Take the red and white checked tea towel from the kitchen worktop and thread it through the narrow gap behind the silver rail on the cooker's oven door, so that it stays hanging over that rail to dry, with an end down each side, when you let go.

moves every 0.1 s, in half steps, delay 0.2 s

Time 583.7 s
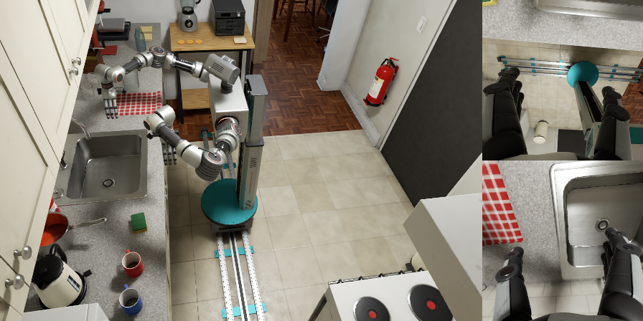C548 R338825642500600500516500401126t500425645i523574647m500574647r477574647e394779706 L430819555500600500484500599126t500576645i523426647m500426647r477426647e484775493

hold
R498502507500496500500t500506500i500494500m500494500r500494500 L501500489
R495504516500488500500t500511500i500489500m500489500r500489500 L505500471
R492508529500478500500t500511500i500489500m500489500r500489500 L509500450
R489510541500470500500t500509499i500490499m500490499r500490499 L512500433
R485512549500466500500t500507499i500489499m500489499r500489499 L513500425
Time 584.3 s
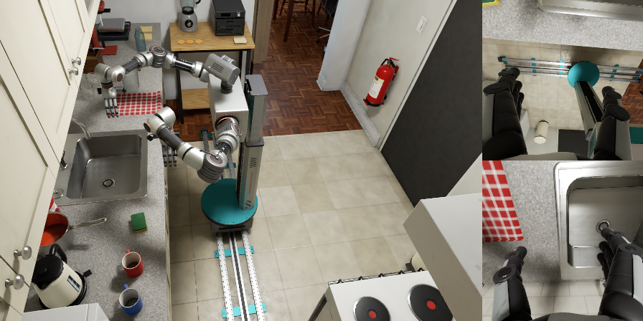C548 R336826646500600500525500403111t500434646i523563647m500563647r477563647e394780709 L431819549500600500484500599126t500576645i523426647m500426647r477426647e488779491

R485512552500464500500t500506500i500489500m500489500r500489500 L511500423
R485514552500462500500t500506500i500488500m500488500r500488500 L510500434
R485514552500464500500t500507500i500487500m500487500r500487500e501508534 L509500450
R485512552500464500500t500508500i500488500m500488500r500488500e503506533 L507500470
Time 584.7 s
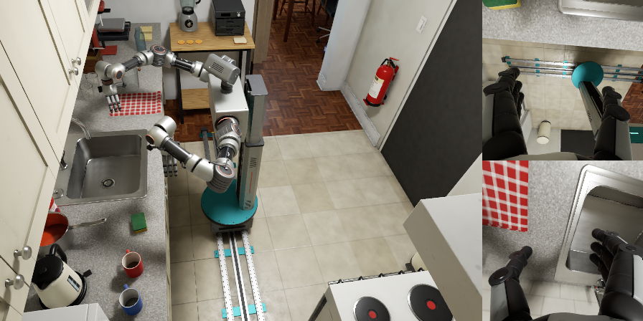C548 R333828657500600500551500414091t500441645i523550647m500550647r477550647e393783718 L433819533499600501484499599126t500576645i523426647m500426647r477426647e497789487

R485512552500464500500t500509500i500488500m500488500r500488500e502510532 L501500489
R485514552500464500500t500510499i500488500m500488500r500488500e502512532 L499500498
R485514552500464500500t500511499i500495500m500495500r500495500
R485512552500464500500t500511500i500495500m500495500r500495500
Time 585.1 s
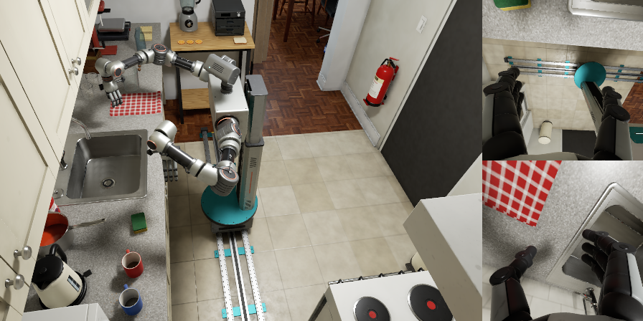C548 R330831668500600500572500431067t500450645i523535647m500535647r477535647e394785725 L434819529499600500484500599126t500576645i523426647m500426647r477426647e499791487

R485512549501464502500t500510500
R485512549501464502500t500508500i500499500m500499500r500499500
R486514551500464500500t500509499i500494499m500494499r500494499
R486514551500464500500t500502500i500499500m500499500r500499500
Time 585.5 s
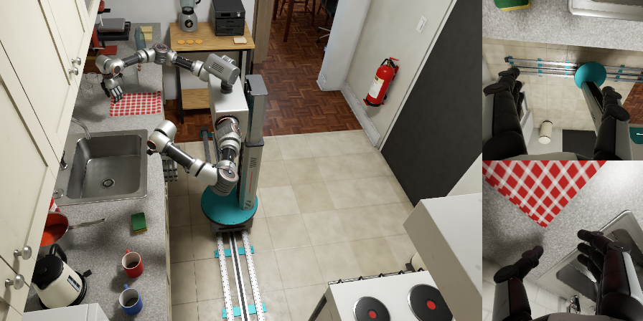C548 R326834681500600500590500457051t500462645i523531647m500531647r477531647e395788731 L434819529500600500484500599126t500576645i523426647m500426647r477426647e499791487

R485512552500464500500t500502500e503506520
R483512551500464500500t500513497i500495499m500495499r500495499e503506518
R485514552501464502500t500502500i500501500m500501500r500501500e502508519
R483526553501464502500t500506500i500498500m500498500r500498500e504516522
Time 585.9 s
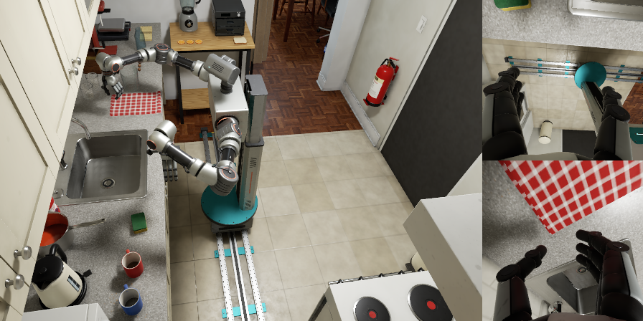C548 R323837693500600499599500483039t500470644i523528646m500528646r477528646e396791736 L434819529500600500484500599126t500576645i523426647m500426647r477426647e499791487

R483542556500466500500t500497502i500503501m500503501r500503501e504524522
R484556558500472500500t500498501e503528523
R486566554501478502500
R487562545501482502500
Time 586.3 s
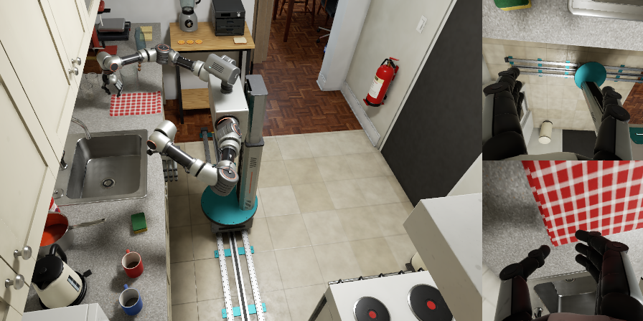C548 R320845703500600500600500505042t500469645i523529647m500529647r477529647e396795741 L434819529500600500484500599126t500576645i523426647m500426647r477426647e499791487

R490548533500486500500
R493528520
R498512507501498502500
hold
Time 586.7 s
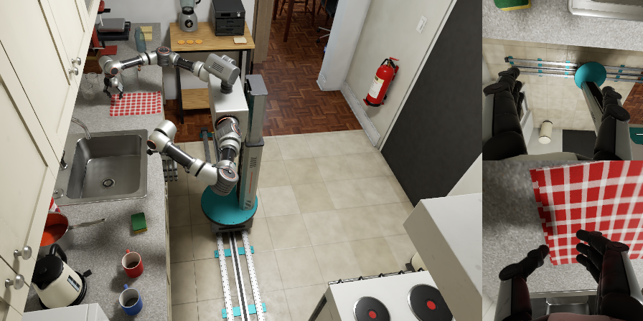C548 R317856711501600500599499515043t500468645i523530647m500530647r477530647e397801744 L434819529500600500484500599126t500576645i523426647m500426647r477426647e499791487

hold
R501512502
R500528503
R501538504
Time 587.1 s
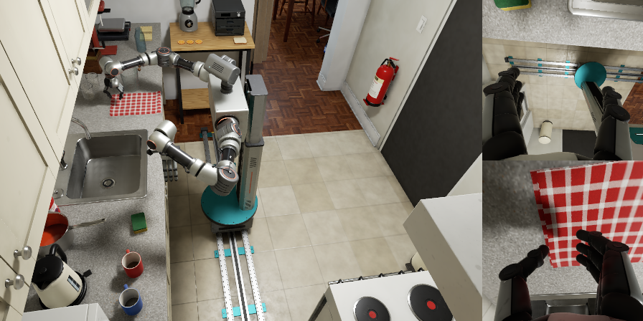C548 R318858711500600500599500516043t500468645i523530647m500530647r477530647e397802744 L434819529500600500484500599126t500576645i523426647m500426647r477426647e499791487

R501542504
R502544503500502500500
R502544503e504514505
R501536504
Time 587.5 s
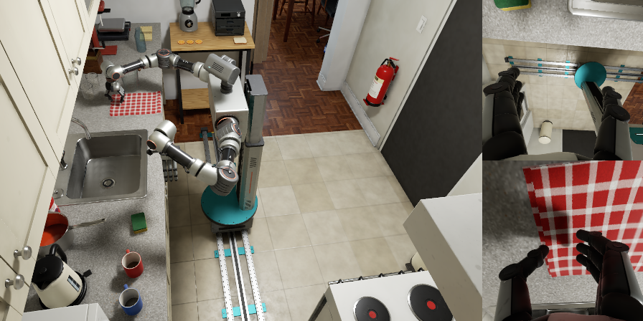C548 R318866712500600500599500515043t500468645i523530647m500530647r477530647e397806745 L434819529500600500484500599126t500576645i523426647m500426647r477426647e499791487

R501528504
R501516502
R501512502t500499500
Ri500501500m500501500r500501500
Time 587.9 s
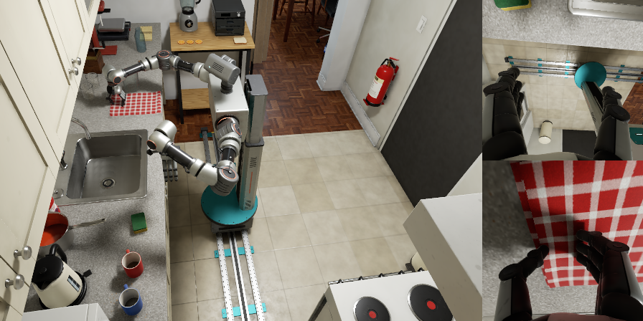C548 R318871713499600500599501515043t500468645i523530647m500530647r477530647e397808746 L434819529499600500484500599126t500576645i523426647m500426647r477426647e499791487

R500512503
hold
R500508503
R500504503t500502500i500498500m500498500r500498500
Rt500504500i500495500m500495500r500495500
hold
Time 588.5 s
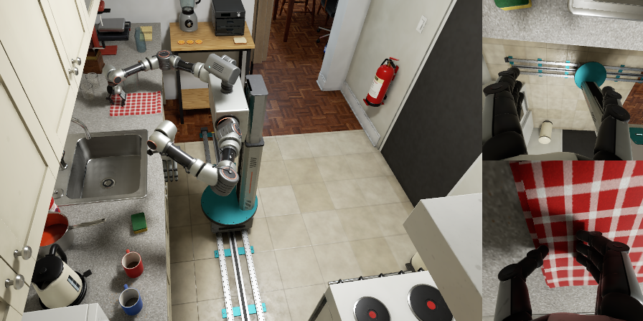C548 R318871713500600500599500515043t500468645i523530646m500530646r477530646e397808746 L434819529499600500484500599126t500576645i523426647m500426647r477426647e499791487

Rt500505500i500495500m500495500r500495500
Ri500495500m500495500r500495500
Rt500504500i500495500m500495500r500495500
Rt500504500i500495500m500495500r500495500
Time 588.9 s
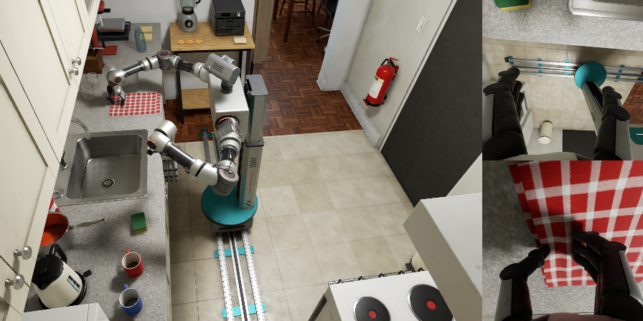C548 R318871713500600500599500515033t500472645i523524647m500523647r477524646e397808746 L434819529499600500484500599126t500576645i523426647m500426647r477426647e499791487

Rt500504500i500495500m500495500r500495500
Rt500504500i500495500m500495500r500495500
Rt500504500i500495500m500495500r500495500
Rt500505500i500495500m500495500r500495500
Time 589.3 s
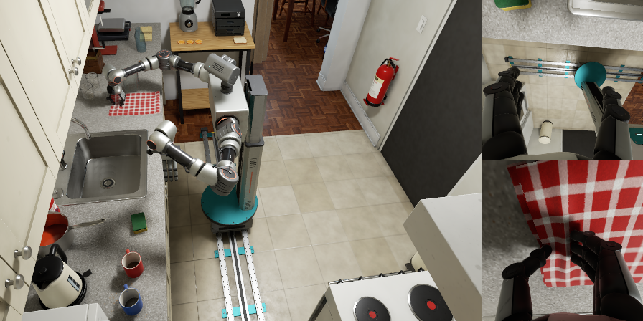C548 R318871713499600500599501515026t500474645i523519647m500519647r477518647e397808746 L434819529499600500484500599126t500576645i523426647m500426647r477426647e499791487

Ri500495500m500495500r500495500
Rt500501500i500495500m500495500r500495500
Ri500494500m500494500r500495500
Ri500494500m500494500r500495500
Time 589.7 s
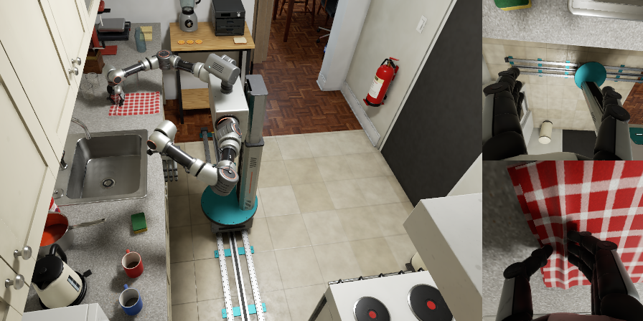C548 R318871713499600500599501515021t500475645i523514647m500514647r477513647e397808746 L434819529499600500484500599126t500576645i523426647m500426647r477426647e499791487

Ri500494500m500494500r500494500
Rt500501500i500494500m500494500r500494500
Ri500494500m500494500r500494500
Ri500494499m500494499r500494499
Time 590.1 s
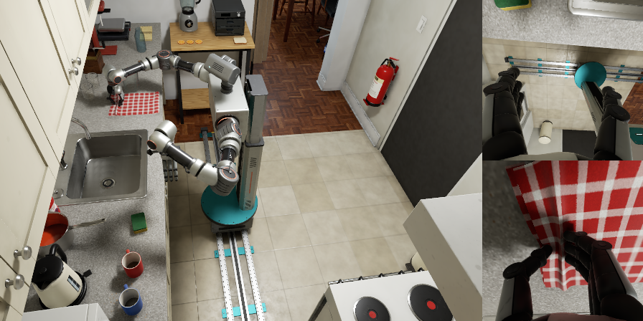C548 R318871713499600500599501515017t500474645i523509647m500509647r477508647e397808746 L434819529499600500484500599126t500576645i523426647m500426647r477426647e499791487

Ri500493499m500493499r500494499
Rt500504499i500498499m500498499r500499499
Rt500510497i500497498m500497498r500497498
Rt500515495i500495497m500495497r500495497
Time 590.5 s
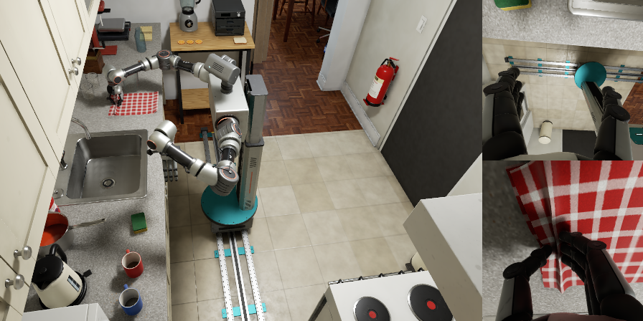C548 R318871713499600500599501515011t500474645i523503646m500503647r477503646e397808746 L434819529499600500484500599126t500576645i523426647m500426647r477426647e499791487

Rt500516495i500494497m500493497r500494497
Rr500495498
hold
Ri500496499
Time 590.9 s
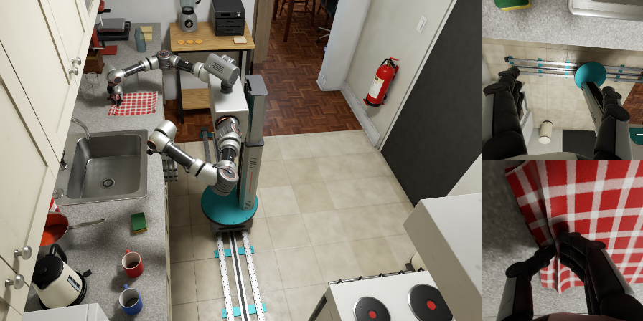C548 R318871713500600500599500515002t500482643i523500645m500502646r477500645e397808746 L434819529500600500484500599126t500576645i523426647m500426647r477426647e499791487

Rr500496499
R500500500
R503486500i500495498m500493497
R508468501r500495498
R514450502t500509497
R518438501498500501500
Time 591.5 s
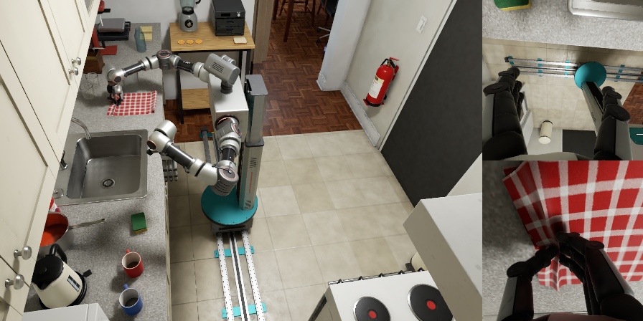C548 R319868713500600500599500515001t500483643i523498645m500502646r477499645e398806747 L434819529500600500484500599126t500576645i523426647m500426647r477426647e499791487

R528428496499502506500m500493497e521466534
R536424495500502507500i500497499m500492497r500497499e525464539
R545418493500504510500e533462546
R553410490498504514500e539462551
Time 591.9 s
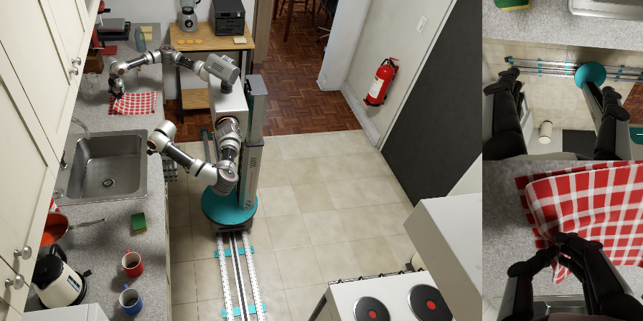C548 R325853713496600500599504514001t500484643i523496644m500503646r477497644e402800754 L434819529500600500484500599126t500576645i523426647m500426647r477426647e499791487

R557406489498504514500t500509497r500496499e537466545
R557406489498504514500m500491497e538466539
R554406488499504516500
R554408488501504514500i500498499
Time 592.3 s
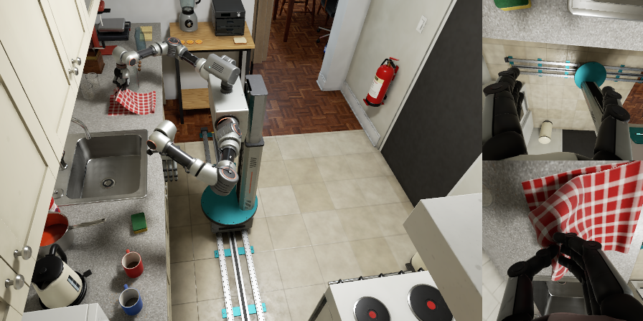C548 R336833710484599500598516511001t500484643i523495644m500503647r477497645e411792764 L434819529500600500484500599126t500576645i523426647m500426647r477426647e499791487

R553406484500504513500t500510496i500498500m500490496
R552404483498504514500
R548404481499504516500
R546404477499504516500e517456499
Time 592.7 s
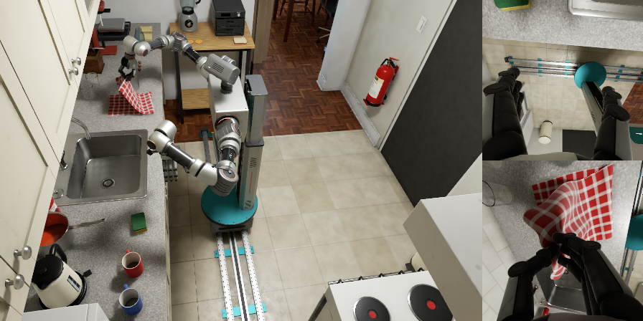C548 R348812707472596501596528508000t500484643i523494644m500502647r477496645e417785769 L434819529500600500484500599126t500576645i523426647m500426647r477426647e499791487

R543404474498504514500e514452492
R541402471499506516500e509452485
R537404466499506516500e509446478
R533404464499504516500e516434475
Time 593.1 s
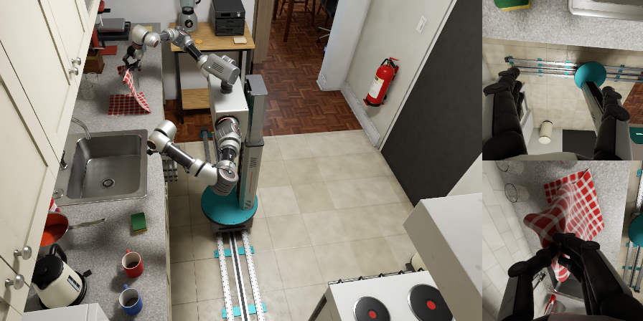C548 R357791702460592501592540504000t500484643i523494644m500502647r477496645e420775768 L434819529500600500484500599126t500576645i523426647m500426647r477426647e499791487

R532404463499504516500e520430470
R529404460499504516500e526426468
R527404456499504516500e526428462
R523404454501504517500e533426457
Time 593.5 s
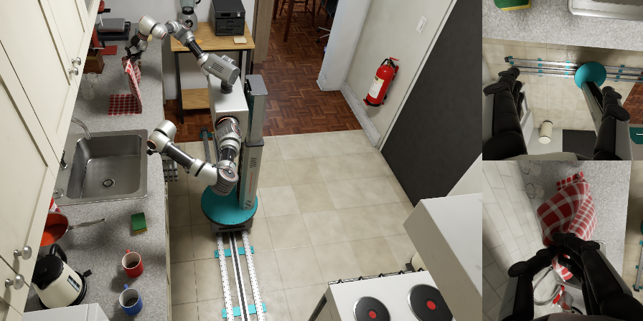C548 R364770694449586503586551501000t500484643i523493644m500502647r477496645e424760761 L434819529500600500484500599126t500576645i523426647m500426647r477426647e499791487

R522406453501504517500e529432452
R522406453499504518500e522442450
R521406451499504518500e517450447
R521408451498504517500e516452442
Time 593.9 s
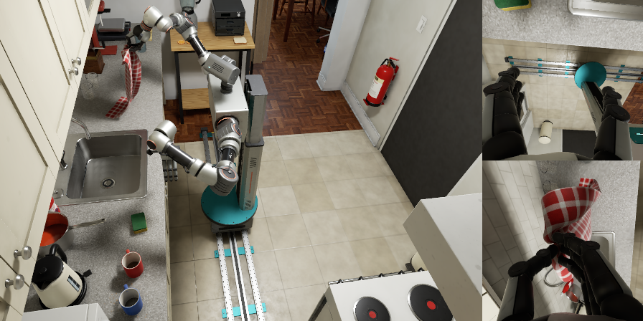C548 R369748683439579504579562498000t500484643i523493644m500502647r477496645e430746751 L434819529500600500484500599126t500576645i523426647m500426647r477426647e499791487

R521408451498504517500e519454440
R520408454501504517500e524456439
R520416457501504517500e523460442
R518428464499504516500
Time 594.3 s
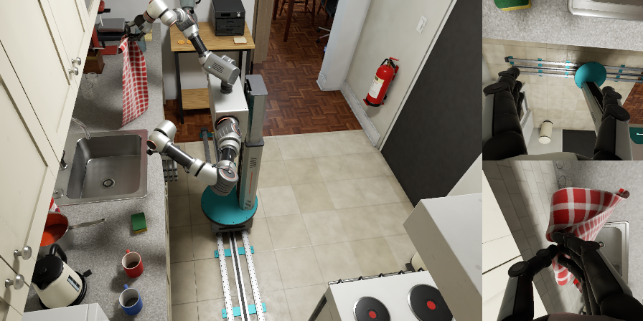C548 R373728673430571506571570495000t500484643i523494644m500502647r477496645e434735737 L434819529500600500484500599126t500576645i523426647m500426647r477426647e499791487

R512446473499502511500
R505464484500502507500
R502482493
hold
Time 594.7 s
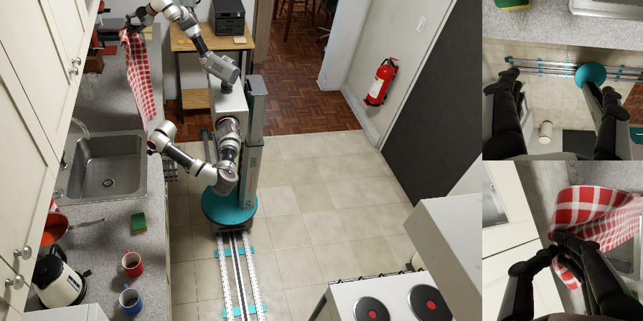C548 R376715667425565508565576494000t500484643i523494644m500502647r477496645e437730728 L434819529500600500484500599126t500576645i523426647m500426647r477426647e499791487

hold
hold
hold
hold
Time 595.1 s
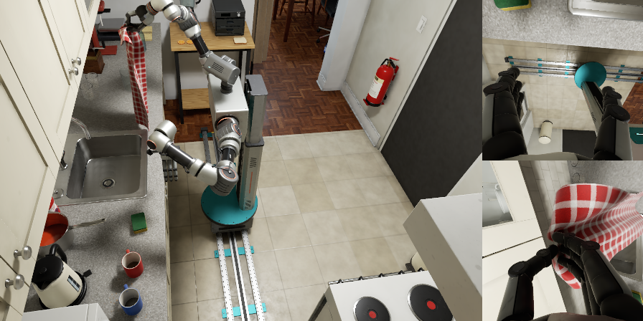C548 R376714667424565508564576494000t500484643i523493644m500502647r477496645e438730727 L434819529500600500484500599126t500576645i523426647m500426647r477426647e499791487

hold
hold
hold
hold
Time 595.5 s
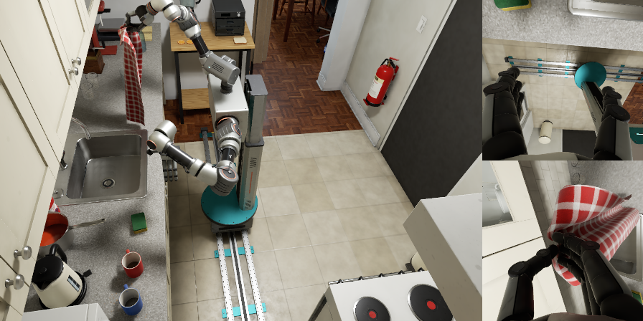C548 R376714666424565508564576494000t500484643i523493644m500502647r477496645e438730727 L434819529500600500484500599126t500576645i523426647m500426647r477426647e499791487

hold
hold
hold
hold
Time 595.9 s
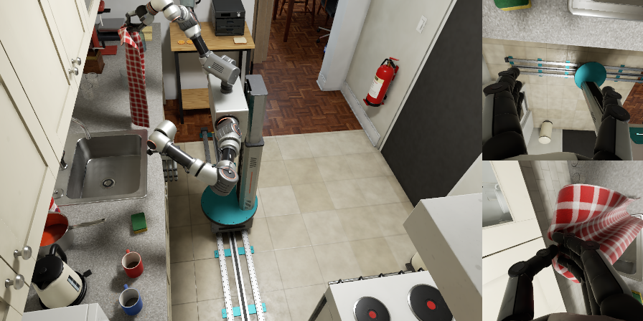C548 R376714666424565508564576494000t500484643i523493644m500502647r477496645e438730727 L434819529500600500484500599126t500576645i523426647m500426647r477426647e499791487

hold
hold
hold
hold
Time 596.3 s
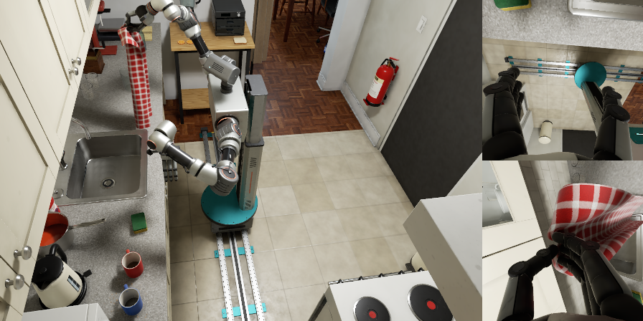C548 R376714666424565508564576494000t500484643i523493644m500502647r477496645e438730727 L434819529500600500484500599126t500576645i523426647m500426647r477426647e499791487

hold
hold
hold
hold
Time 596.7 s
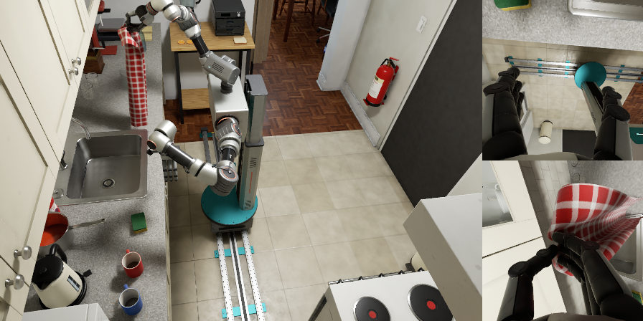C548 R376714666424565508564576494000t500484643i523493644m500502647r477496645e438730727 L434819529500600500484500599126t500576645i523426647m500426647r477426647e499791487

hold
hold
hold
hold
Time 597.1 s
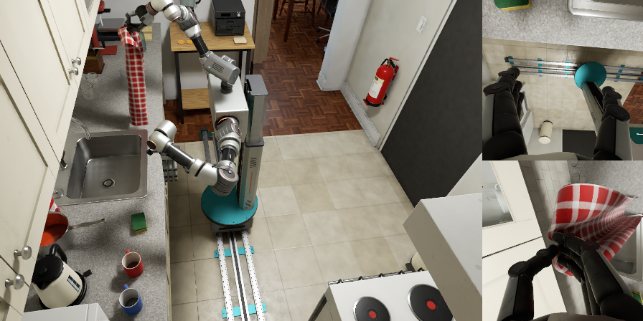C548 R376714666424565508564576494000t500484643i523493644m500502647r477496645e438730727 L434819529500600500484500599126t500576645i523426647m500426647r477426647e499791487

hold
hold
hold
hold
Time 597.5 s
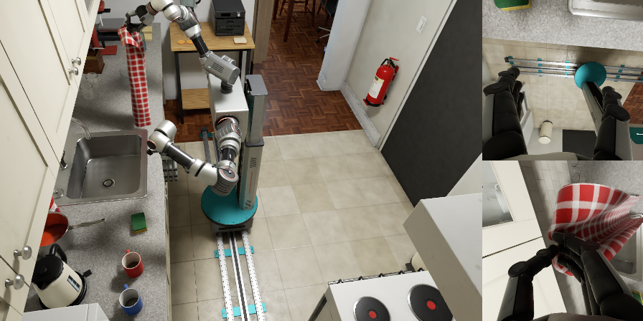C548 R376714666424565508564576494000t500484643i523493644m500502647r477496645e438730727 L434819529500600500484500599126t500576645i523426647m500426647r477426647e499791487

hold
hold
hold
hold
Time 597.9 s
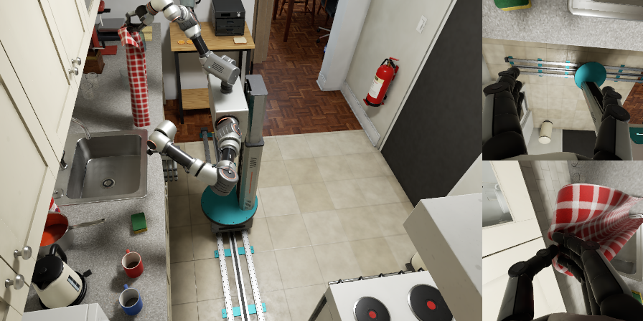C548 R376714666424565508564576494000t500484643i523493644m500502647r477496645e438730727 L434819529500600500484500599126t500576645i523426647m500426647r477426647e499791487

hold
hold
hold
hold
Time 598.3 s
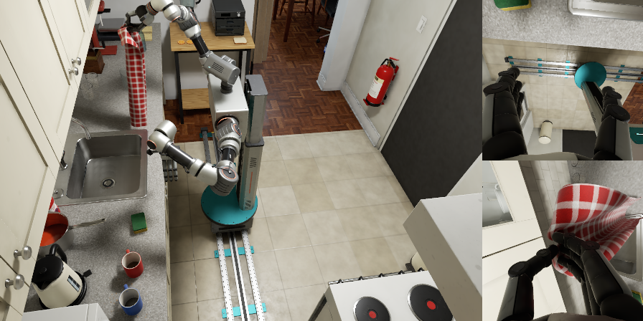C548 R376714666424565508564576494000t500484643i523493644m500502647r477496645e438730727 L434819529500600500484500599126t500576645i523426647m500426647r477426647e499791487

hold
hold
hold
hold
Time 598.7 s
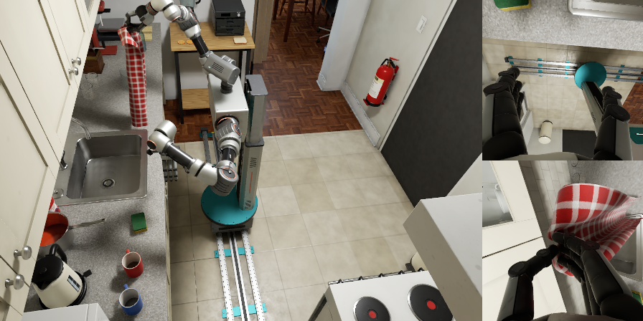C548 R376714666424565508564576494000t500484643i523493644m500502647r477496645e438730727 L434819529500600500484500599126t500576645i523426647m500426647r477426647e499791487

hold
hold
hold
hold
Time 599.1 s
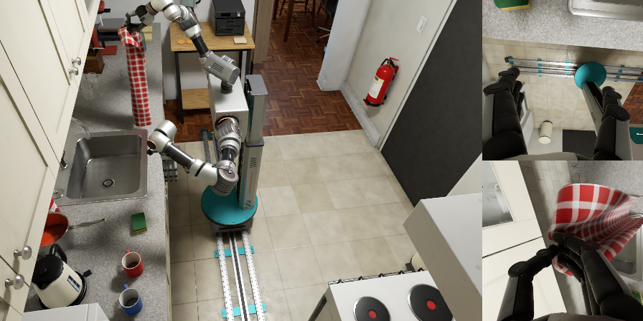C548 R376714666424565508564576494000t500484643i523493644m500502647r477496645e438730727 L434819529500600500484500599126t500576645i523426647m500426647r477426647e499791487

hold
hold
hold
hold
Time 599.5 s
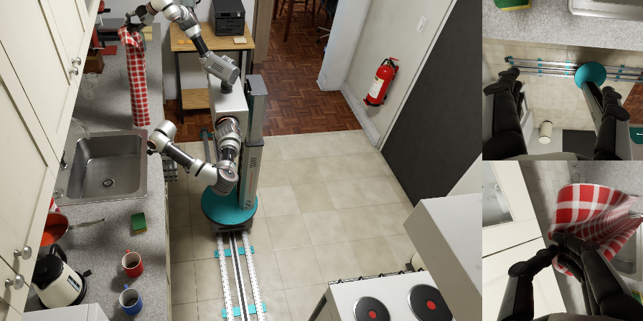C548 R376714666424565508564576494000t500484643i523493644m500502647r477496645e438730727 L434819529500600500484500599126t500576645i523426647m500426647r477426647e499791487

hold
B500500503
B500501507
B500501511
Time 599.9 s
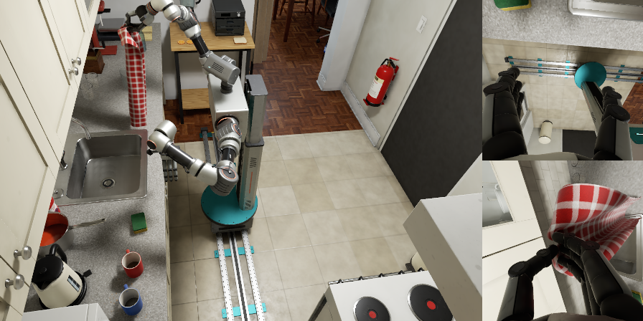C548 R376715666424565508564576494000t500484643i523493644m500502647r477496645e437730727 L434819529500600500483500599126t500576645i523426647m500426647r477426647e499791487

B500502516
B500503520
B500503524
B500504528
